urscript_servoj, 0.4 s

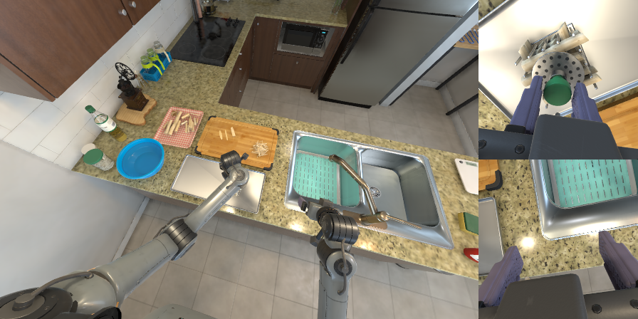R joints -14 5 -5 131 1 -87 5, 429 -231 1161, 50 0 -87, 0 -100 0, 94. L joints 21 -4 -28 72 68 -97 100, 496 124 1021, 0 0 -100, 65 76 0, 38. Torso joints 781. Base. Head 15 63. Camera 221 16 1815, 44 12 -89, 26 -97 0
servoj([-0.2397, 0.0794, -0.0837, 2.2815, 0.0230, -1.5152, 0.0903]) # right
rq_move(0) # right
servoj([0.3623, -0.0730, -0.4959, 1.2631, 1.1903, -1.6908, 1.7399]) # left
rq_move(152) # left
set_torso([0.781])
set_base([0.000, 0.000, 0.0000])
set_head([0.2607, 1.0985])

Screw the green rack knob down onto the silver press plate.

servoj([0.3670, -0.0701, -0.5048, 1.2603, 1.2190, -1.6979, 2.0015]) # left
rq_move(201) # left
